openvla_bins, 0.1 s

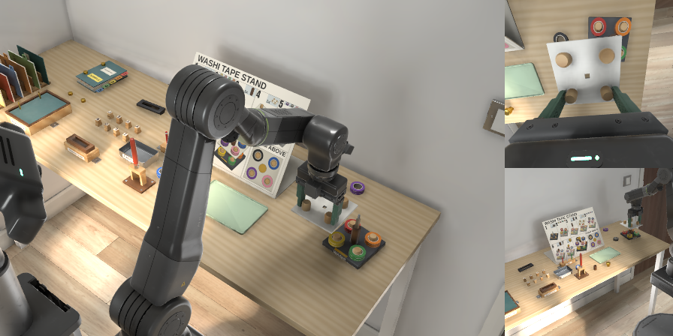R 158 102 1352, -1 75 66, 77 43 -47, 87. Base. Camera 1126, 1 -75 -66

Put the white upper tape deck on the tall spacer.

148 124 127 128 132 133 180 128 128 128
